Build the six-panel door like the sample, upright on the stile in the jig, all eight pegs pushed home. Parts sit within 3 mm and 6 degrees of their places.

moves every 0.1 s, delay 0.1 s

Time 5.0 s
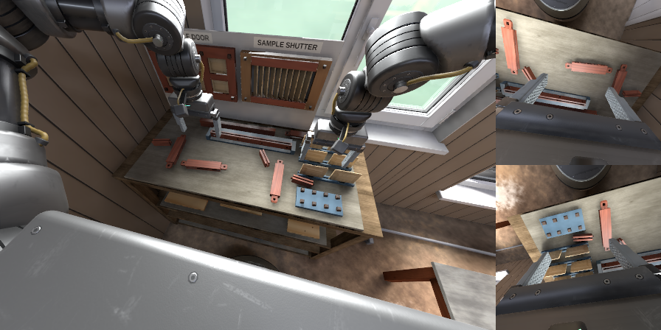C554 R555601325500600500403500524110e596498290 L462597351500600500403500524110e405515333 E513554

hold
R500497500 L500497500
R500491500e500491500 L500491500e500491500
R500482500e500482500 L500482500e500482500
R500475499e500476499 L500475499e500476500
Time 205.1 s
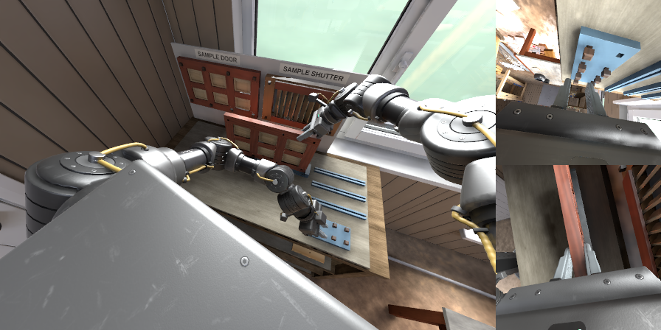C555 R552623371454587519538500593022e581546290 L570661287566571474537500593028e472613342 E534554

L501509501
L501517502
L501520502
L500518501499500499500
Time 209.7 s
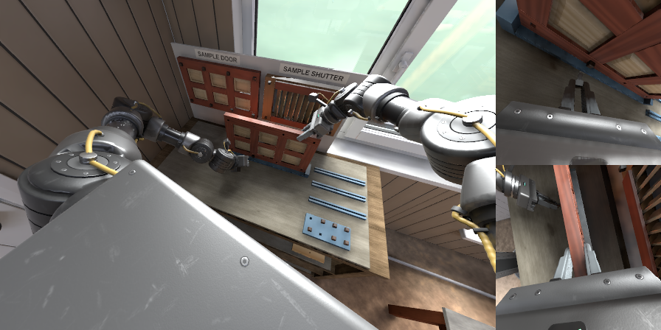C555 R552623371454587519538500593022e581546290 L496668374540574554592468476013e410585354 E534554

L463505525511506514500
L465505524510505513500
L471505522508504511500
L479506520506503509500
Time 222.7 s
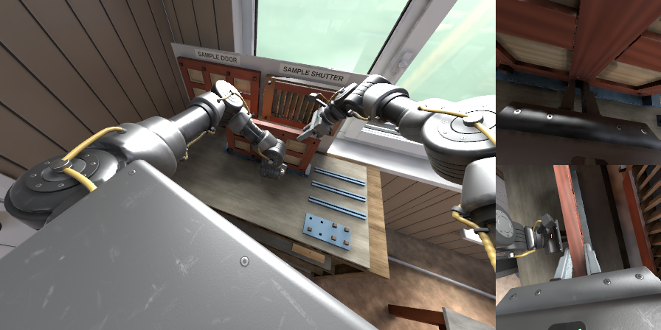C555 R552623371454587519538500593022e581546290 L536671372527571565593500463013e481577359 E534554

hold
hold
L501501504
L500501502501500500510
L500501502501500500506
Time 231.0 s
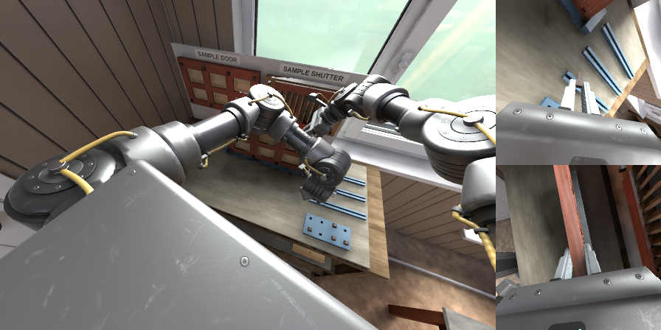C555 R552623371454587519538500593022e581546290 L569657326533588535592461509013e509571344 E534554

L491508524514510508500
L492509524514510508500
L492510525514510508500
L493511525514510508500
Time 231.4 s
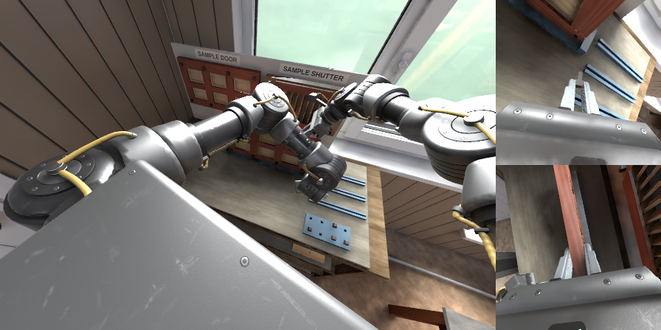C555 R552623371454587519538500593022e581546290 L566660335530582548595472487013e511570342 E534554

L494513526514510509500e501509497
L494514526513510509500
L495515525512508508500
L497515524511507507500
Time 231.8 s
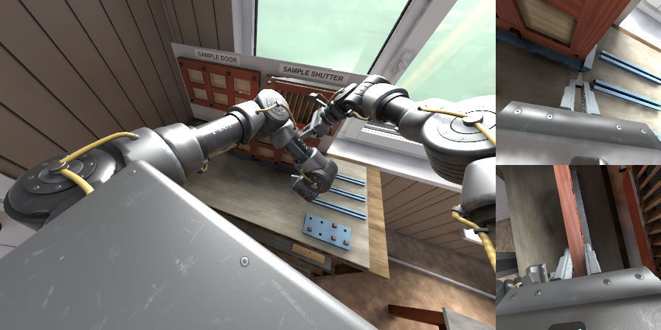C555 R552623371454587519538500593022e581546290 L563666346528576559595488470013e511573341 E534554

L499514522508505506500e498512498
L501512519506504504500e493513502
L501508512503502502500e494509503
hold
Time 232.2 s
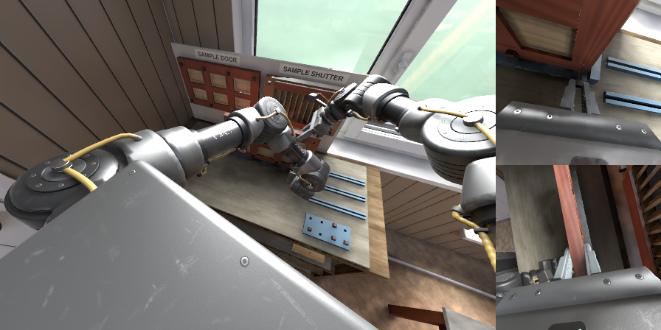C555 R552623371454587519538500593022e581546290 L563671354527571566593499463013e511578340 E534554

L500500501
hold
hold
L501501502
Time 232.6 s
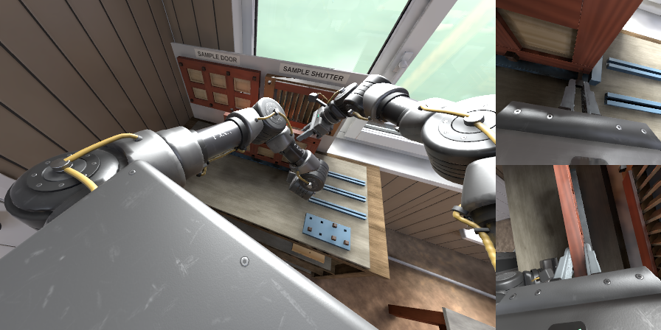C555 R552622371454587519538500593022e581546290 L563671355527570566593499462013e510578340 E534554

L501500503499500501500
L502500506
L504500510
L505501512500500500500
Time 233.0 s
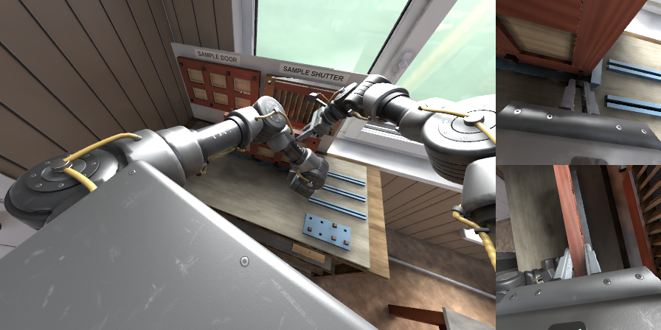C555 R552622371454587519538500593022e581546290 L563671357526571565593500463013e510577341 E534554

L505501512
L505501514
L505501514e495501504
hold
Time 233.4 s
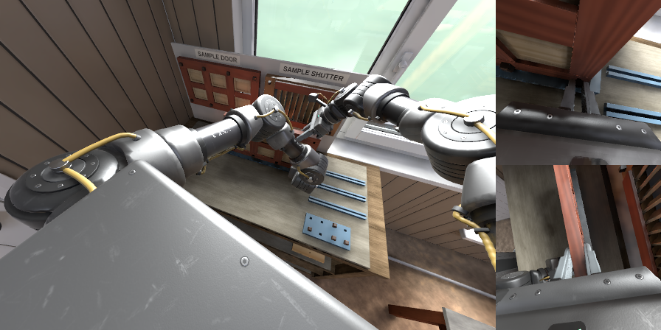C555 R552623371454587519538500593022e581546290 L565671360526571565593500462013e510577342 E534554

L502500507
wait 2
L501501505
L501501503501500499510
L500501503501500499506
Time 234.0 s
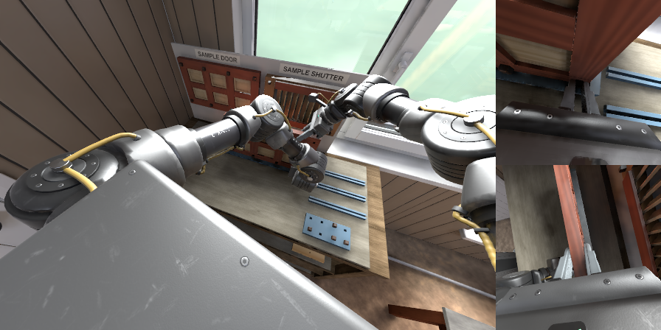C555 R552623371454587519538500593022e581546290 L565671361526571565593500462013e509577342 E534554

hold
L502501502
hold
hold
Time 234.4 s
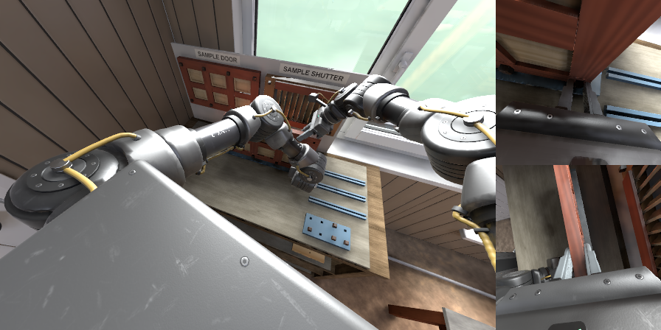C555 R552623371454587519537500593022e581546290 L565671361527571565593500462019e508578342 E534554

L500499501500500500509
L498492494
L496486485499499499500
L500485474495496495500
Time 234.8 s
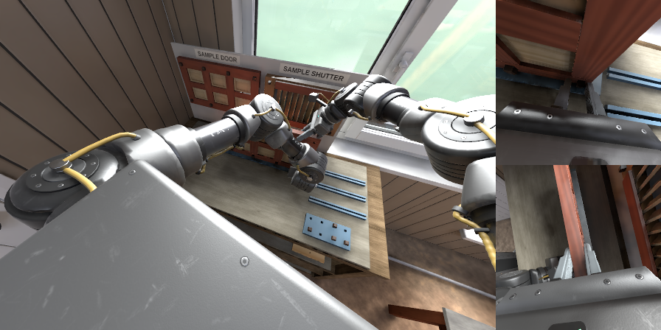C555 R552623370453587518537500593022e581546289 L564669359526571566593500463027e508577342 E534554

L504489469491493491500
L505496472489490490500
L506499475487489490500
L506500477487489490500
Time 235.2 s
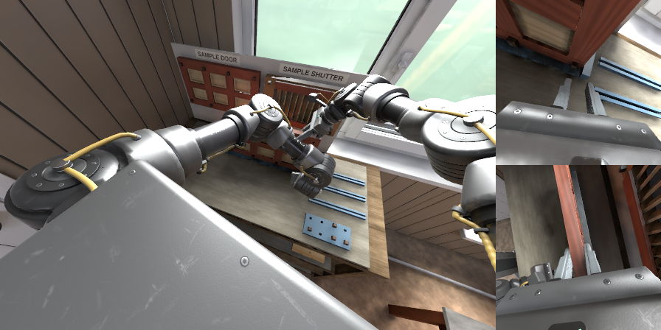C555 R552623371454587519537500593022e581546290 L565665348528576559595485474028e508577343 E534554

L506500477488489491500
L506501477488489491500
L506501477487489492500
L506501477487489492500
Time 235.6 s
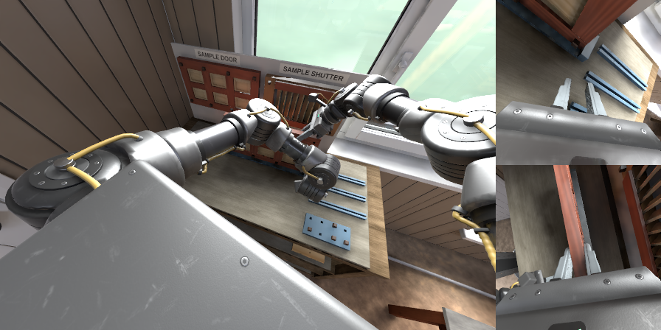C555 R552623371454587519537500593022e581546290 L567664338530582550595469494028e507580342 E534554

L507501477487489492500
L507500477487488493500
L507500477486488493500e500503498
L506500477487489493500e502498499
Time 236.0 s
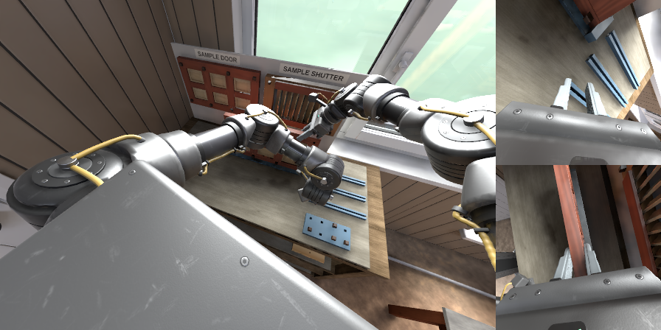C555 R552623371454587519537500593022e581546290 L570664327531587539590460517028e506583341 E534554

L506499477487488494500e504496499
L506499477486488495500e503500498
L507499477486488495500
L507499476486488495500
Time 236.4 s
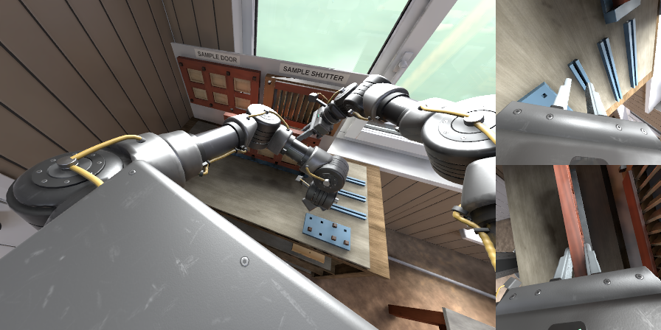C555 R552622371454587519537500593022e581546290 L572664318533590527582458540028e508583341 E534554

L507498476486488495500
L507497477486488496500
L506497476486488497500
L507497476486488497500
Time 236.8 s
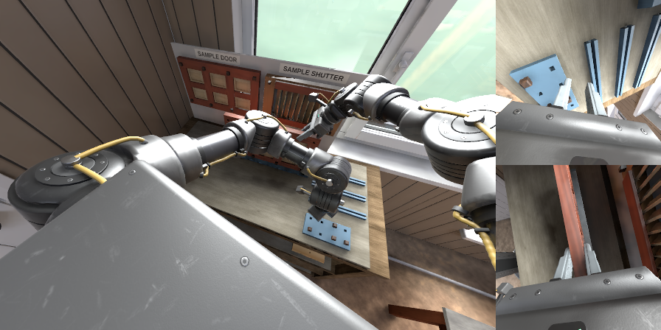C555 R552622371454587519537500593022e581546290 L575662306535593513568465564028e507587339 E534554

L507497476485488497500
L507497477485488498500
L506496477485488498500
L506497476486488498500
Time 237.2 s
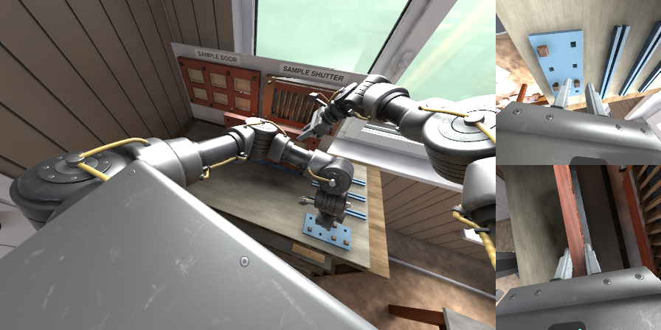C555 R552622371454587519537500593022e581546290 L577660295537593500555478581028e507592337 E534554

L506497477486489499500
L506499479486490500500
L506501482488491500500
L505505486491493500500
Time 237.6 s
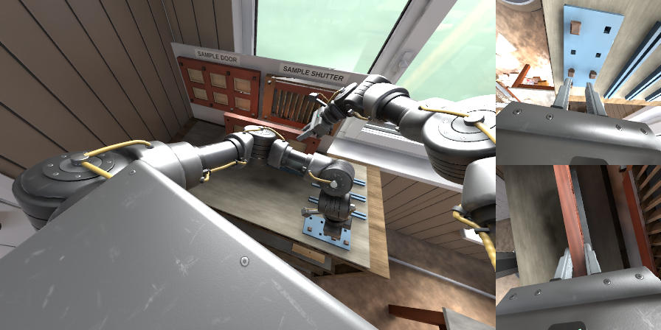C555 R552622371454587519537500593022e581546290 L579660287538592489543493590028e506595335 E534554

L504507490493495500500
L501506496
hold
L500501501
